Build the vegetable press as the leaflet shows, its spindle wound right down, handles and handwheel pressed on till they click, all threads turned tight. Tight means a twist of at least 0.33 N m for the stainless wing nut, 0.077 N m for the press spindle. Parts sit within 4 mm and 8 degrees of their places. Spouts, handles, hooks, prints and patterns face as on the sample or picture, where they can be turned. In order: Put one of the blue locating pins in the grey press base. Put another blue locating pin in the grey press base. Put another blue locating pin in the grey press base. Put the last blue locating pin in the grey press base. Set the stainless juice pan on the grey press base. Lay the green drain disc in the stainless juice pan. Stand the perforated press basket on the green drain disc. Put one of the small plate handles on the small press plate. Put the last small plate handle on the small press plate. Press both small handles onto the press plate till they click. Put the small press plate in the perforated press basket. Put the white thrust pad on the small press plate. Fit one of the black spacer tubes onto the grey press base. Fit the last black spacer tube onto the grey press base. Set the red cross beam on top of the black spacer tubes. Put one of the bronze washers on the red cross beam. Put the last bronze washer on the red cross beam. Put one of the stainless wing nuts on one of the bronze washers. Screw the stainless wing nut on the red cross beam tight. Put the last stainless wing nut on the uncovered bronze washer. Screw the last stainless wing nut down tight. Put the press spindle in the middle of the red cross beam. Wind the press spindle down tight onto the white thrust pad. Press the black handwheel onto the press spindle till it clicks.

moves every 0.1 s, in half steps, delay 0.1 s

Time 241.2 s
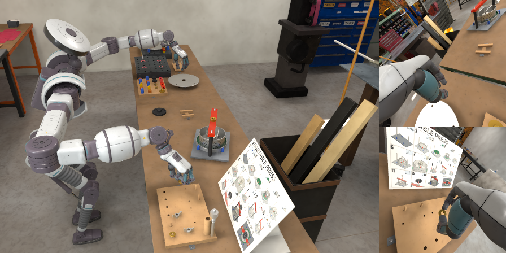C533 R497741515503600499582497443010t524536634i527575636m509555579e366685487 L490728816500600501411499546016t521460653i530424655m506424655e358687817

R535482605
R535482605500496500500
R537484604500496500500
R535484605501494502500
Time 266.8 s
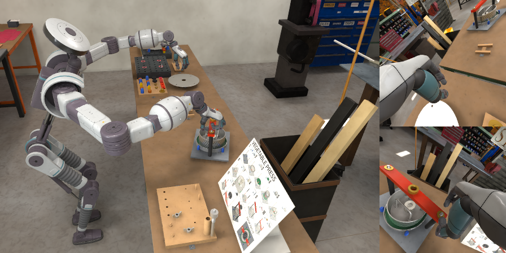C533 R536731604500600507599499513021t524529633i525587635m509554593e427686516 L490728817500600501411499546016t521460653i530424655m506424655e358686817

hold
Ri500500501
Rt501497506i499505508m499500506
Rt501485516i500519517m498507528
Rt501472520i501534518m497537553
Rt500464513i501533510m499565553
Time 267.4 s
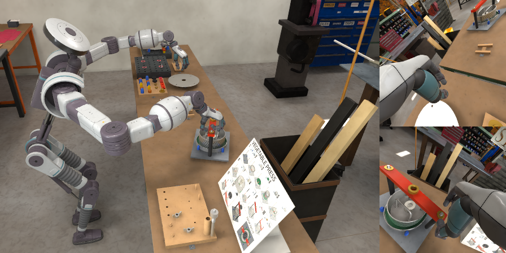C533 R536731604500600507599499513037t525521644i524600649m506555610e427686516 L490728816500600501411499546016t521460653i530424655m506424655e358686817

Rt499472504i504520501m502562534
Rt497485499i504508499m499540509
Rt497493498m499521500
Rt498497499
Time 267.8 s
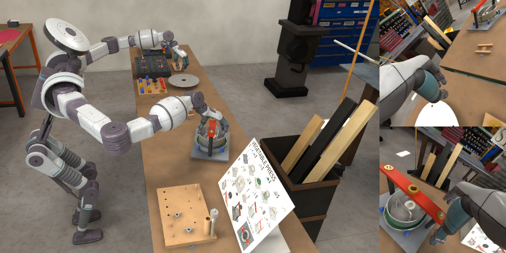C533 R536731604500600507599499513116t523489652i529627654m507621655e427686516 L490728816500600501411499546016t521460653i530424655m506424655e358686817

hold
hold
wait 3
R495494486500494500500t500508502i500495501m500497500
R487490468499486498500t500512502i500492501m500494500
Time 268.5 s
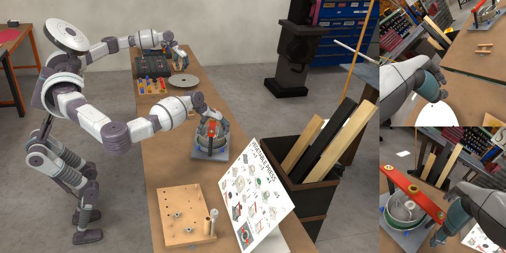C533 R536731604500600507599499513119t522486652i529629654m506630654e427686516 L490728816500600501411499546016t521460653i530424655m506424655e358686817

R476496441499476498500t500514501i500489501m500491500
R466506421500470500500t500513500i500490500m500490500
R461514410500464500500t499510500i500490500m500489500
R460520406498462501500t499510500i500490500m500489500
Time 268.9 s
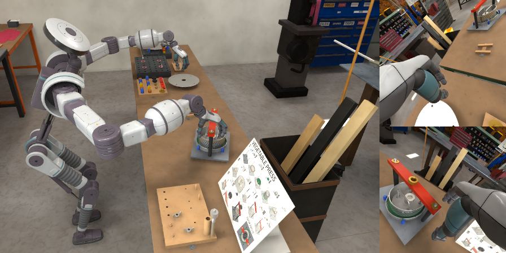C533 R532731593500600506596499528098t522501653i529617655m506621654e419687509 L490728817500600500411499546016t521460653i530424655m506424655e358686817

R460522406498462501500t500510500i500489500m500489500
R461524407500462500500t500511500i500489500m500489500
R460526408500460500500t500511500i500489500m500488500
R460526406498460501500t500510500i500490500m500488500
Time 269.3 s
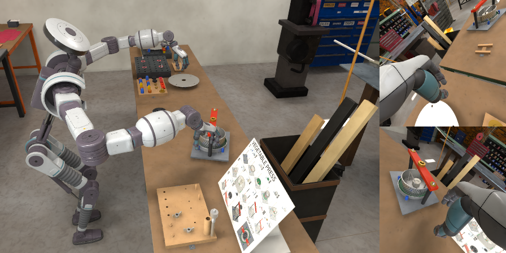C533 R524735574499600504585499553073t521513653i529604655m506608654e405687500 L490728816500600500411500546016t521460653i530424655m506424655e358686817

R460526406498462501500t500508500i500489500m500488500
R460528406498462501500t500508500i500489500m500489500
R460528406498462501500t500508500i501489500m500489500
R460528406498462501500t500509500i501494500m500489500
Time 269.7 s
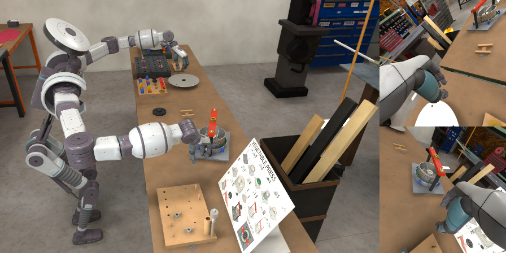C533 R516740554499600503566499575048t521524653i529591655m506593654e396687496 L490728816500600501411499546016t521460653i530424655m506424655e358686817

R460528406500462500500t500503500i500495500m500495500
R459528407498460501500t500503500m500496500
R459528407498460501500i500497500m500499500
R461530407498462501500t501507498i500494498m500497499
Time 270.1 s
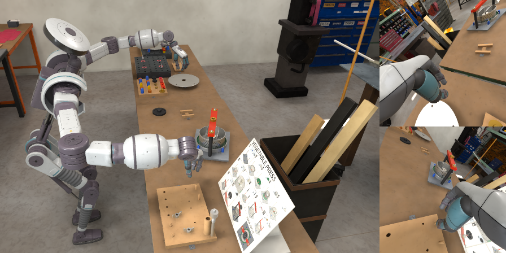C533 R508746534499600502543499590033t521531653i530583655m506584654e391687494 L490728816500600501411499546016t521460653i530424655m506424655e358686817

R460532406498462501500t500503500i500499500m500499500
R459530407498460501500i500501500
R459532407498460501500
R461534407498462501500t500499500
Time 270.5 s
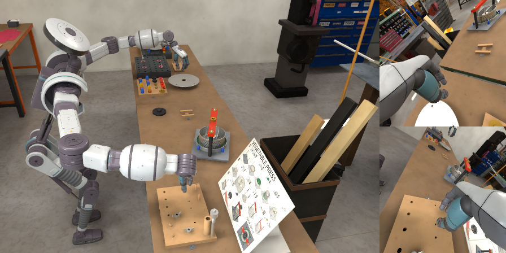C533 R500752515500600501516499599027t521534653i530581654m506582654e391687493 L490728816500600501411499546016t521460653i530424655m506424655e358686817

R462538412498464501500
R465540419498466501500
R474536440497476502500
R485530464497486502500
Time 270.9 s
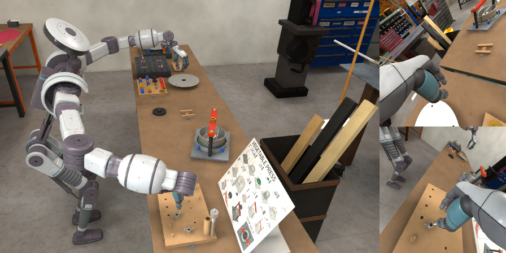C533 R493759496501600502490499599028t521534653i530582655m506582654e395689495 L490728816500600501411499546016t521460653i530424655m506424655e358686817

R492518486497492502500
R497508495
hold
hold
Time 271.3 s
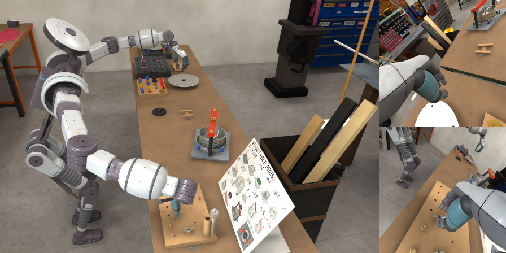C533 R491763491500600500483500599028t521533653i530582655m506582654e397690496 L490728816500600501411499546016t521460653i530424655m506424655e358686817

hold
R502518499
R504534499
R504540499
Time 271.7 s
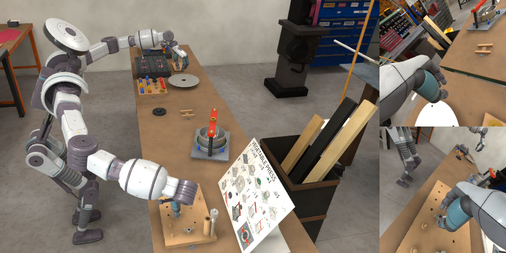C533 R491766491500600500483500599028t521533653i530582655m506582654e397690496 L490728816500600501411499546016t521460653i530424655m506424655e358686817

R502532499t500502500i500498500m500498500
R499520498t500505500i500495500m500495500
hold
R500508500t500505500i500494500m500495500
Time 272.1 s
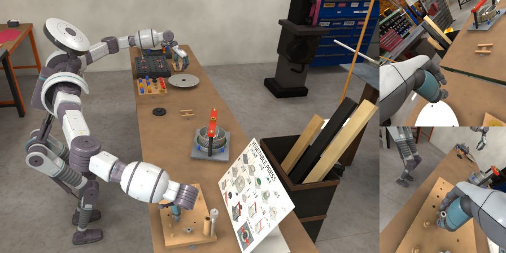C533 R492771491500600500483500599024t521535653i530580655m506579654e399692497 L490728817500600501411500546016t521460653i530424655m506424655e358686817

Rt500505500i500499500m500495500
Rt500505500m500495500
Rt500505500m500495500
Rt500503500m500499500
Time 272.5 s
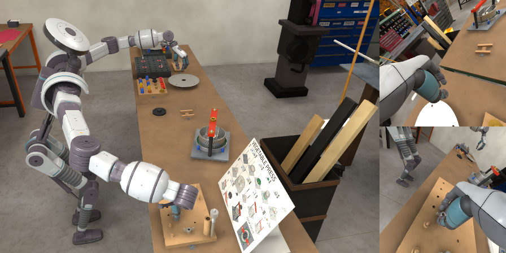C533 R492770491500600500483500599017t521539654i530579655m506574655e399692497 L490728817500600500411500546016t521460653i530424655m506424655e358686817

Rt500504499i500495499m500499499
Rt501507497i500493498m500498498
R502506499t501506498m500498499
R500502497
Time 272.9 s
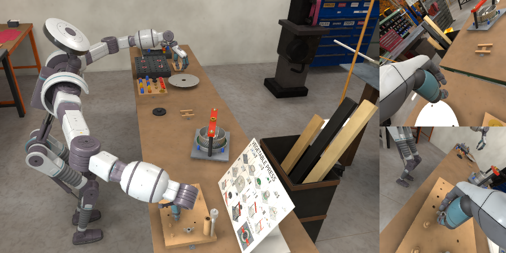C533 R492771491500600500483500599014t522542653i530578655m506574654e399692497 L490728817500600500411500546016t521460653i530424655m506424655e358686817

Rt499504499
R500498497t499505499m500497499
R500484500t499506499
R501470504499502498500t500507498i500497499m500496498
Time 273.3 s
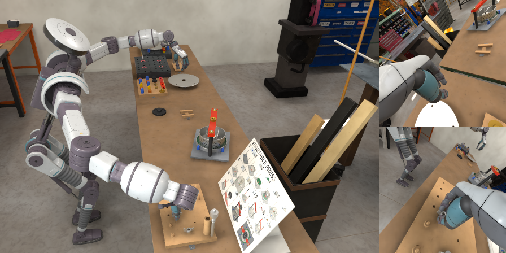C533 R492770491500600500483500599012t522543653i530575654m506574655e399692497 L490728816500600501411499546016t521460653i530424655m506424655e358686817

R501460526499510498500t500507498
R500456552500518500500t500507498i500496499m500495498
R499456579500526500500
R501460595500534500500
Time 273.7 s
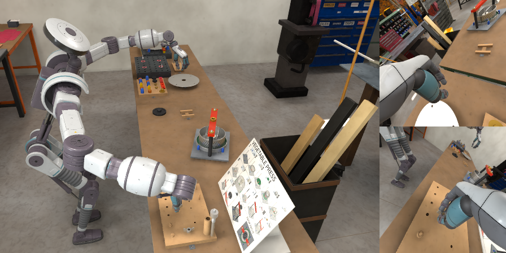C533 R492762498500600499492501600011t522543653i530574654m505574654e394689495 L490728816500600501411499546016t521460653i530424655m506424655e358686817

R501464605502538499500
R502468606503538500500
R502470606503538500500
R506470606503538498500e463488489
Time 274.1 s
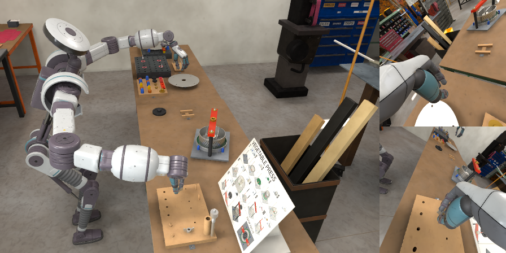C533 R491755520499600498518502598011t522543653i530574654m505574654e383684491 L490728817500600500411499546016t521460653i530424655m506424655e358686817

R511470605503538498500e473496492
R514472603503538498500
R518472602502538499500
R523472601502538499500
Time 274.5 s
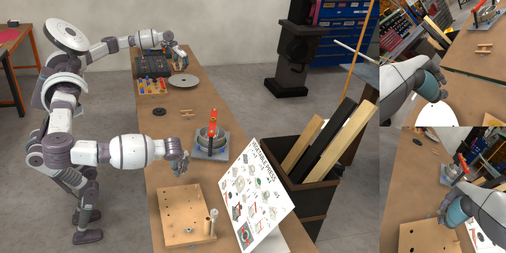C533 R493749541500600499545501590011t522543653i530574654m505574654e378682489 L490728816500600501411499546016t521460653i530424655m506424655e358686817

R527470601502538499500
R529472600502538499500
R531472598500538497500
R532472597500538497500
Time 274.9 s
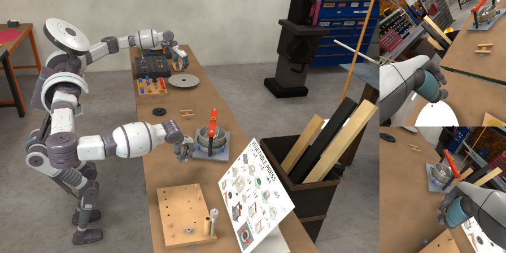C533 R498743562499600499567501574011t522543653i530574654m505574654e382683490 L490728817500600501411499546016t521460653i530424655m506424655e358686817

R534470596500538497500
R535472595502538499500
R538472595502538499500
R540472594500538497500
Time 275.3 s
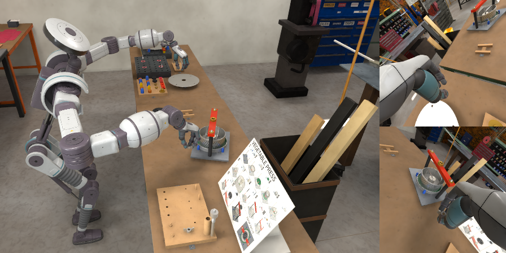C533 R505737582499600500585500553011t522543653i530574654m505574654e393687494 L490728816500600501411499546016t521460653i530424655m506424655e358686817

R541472596500538497500e588518545
R543470595499538498500e594516553
R544468594499538498500
R543472592499538498500
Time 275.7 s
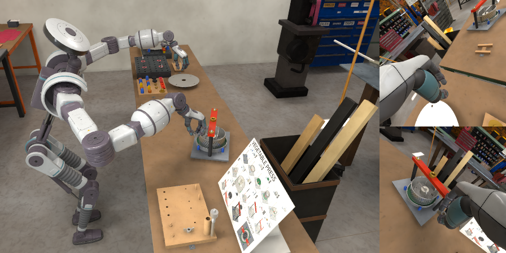C533 R513730602500600501596500528011t522543653i530574654m505574654e411691504 L490728816500600501411499546016t521460653i530424655m506424655e358686817

R546472592499538498500
R546474592500538500500
R546474592498538501500
R546472592497538500500e594498608
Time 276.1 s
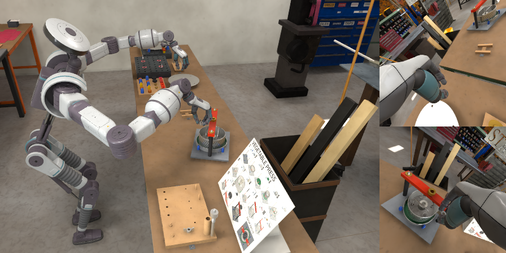C533 R522725621500600502600500500011t522543653i530574654m505574654e432694521 L490728816500600501411499546016t521460653i530424655m506424655e358686817

R547474594497538500500e587490612
R549476593499538498500t499507498e579484615
R548482591499538498500
R548482591497538500500
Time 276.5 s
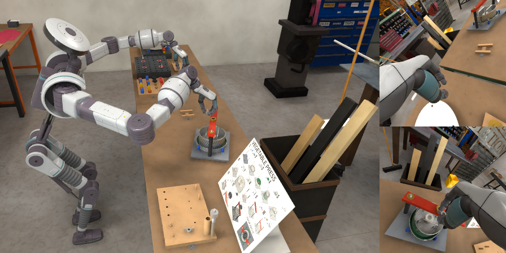C533 R532719640501600501596499473011t522543653i530574654m505574654e450693544 L490728817500600501411499546016t521460653i530424655m506424655e358686817

R548488591498538501500
R546496590498536501500
R542512583499534498500
R535526571499528498500
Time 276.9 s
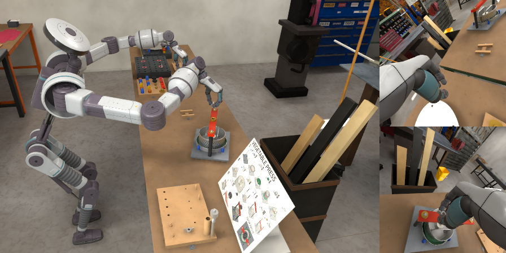C533 R541717659500600501586500448011t522543653i530574654m505574654e461691571 L490728817500600501411499546016t521460653i530424655m506424655e358686817

R523536543497518500500e512504562
R510536515
R503522500500502500500
R499512498
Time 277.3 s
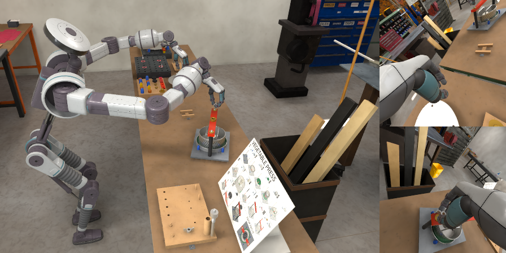C533 R546723667501600500579499439011t522543653i530574654m505574654e465692586 L490728817500600501411499546016t521460653i530424655m506424655e358686817

hold
hold
hold
hold
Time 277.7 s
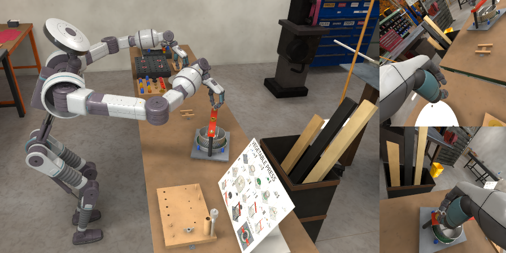C533 R545724667501600501579500439011t522543653i530574654m505574654e465692586 L490728817500600501411499546016t521460653i530424655m506424655e358686817

R500502500497500500500
R498504501493500500500
R498508504491500501500
R499508506493500500500
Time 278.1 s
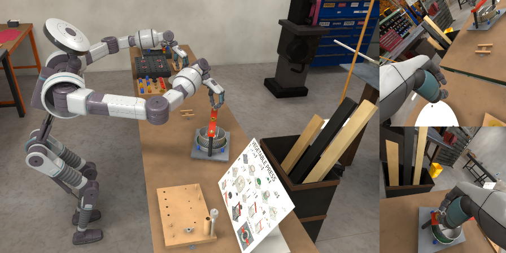C533 R545725667501600497579498439011t522543653i530574654m505574654e465692587 L490728816500600501411499546016t521460653i530424655m506424655e358686817

R501506504
R500504500
R499508498
R499514498
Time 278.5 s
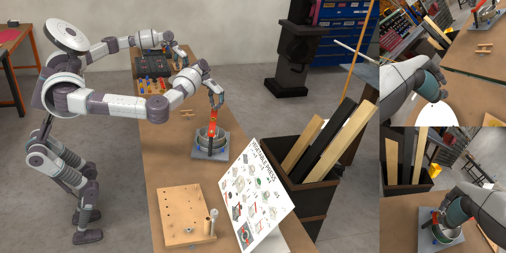C533 R545726667501600495579496439011t522543653i530574654m505574654e465692589 L490728817500600501411499546016t521460653i530424655m506424655e358686817

hold
R501504502
hold
R500504500
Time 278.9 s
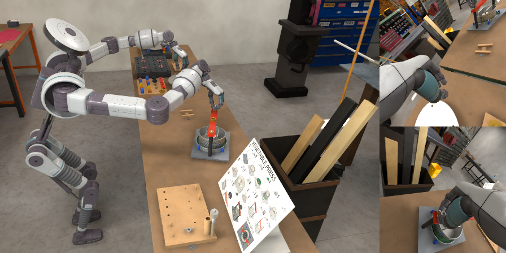C533 R545727667501600495579496439011t522543653i530574654m505574654e465693589 L490728816500600501411499546016t521460653i530424655m506424655e358686817

Rt499506498i500498500m501497499
Rt500502500i500499500m500499500
Rt500499500i500501500m500501500
hold
Rt500499500i500501500m500501500
Rt500499500i500501500m500501500
Rt500497500i500503500m500504500
Rt499491500i500508500m500509500
Rt499488500i500511500m500512500
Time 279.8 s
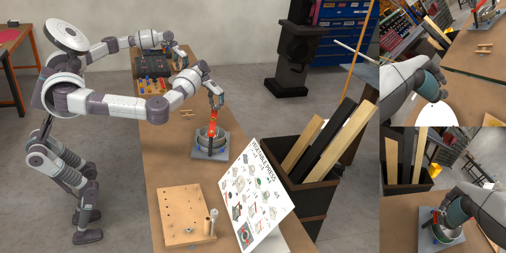C533 R545728667501600495579496439015t522541653i530576654m505576654e465693589 L490728816500600501411499546016t521460653i530424655m506424655e358686817

Rt500487500i500513500m500512500
R500500500t500491500i500510500m500508500
Ri500505500
Rt500497500
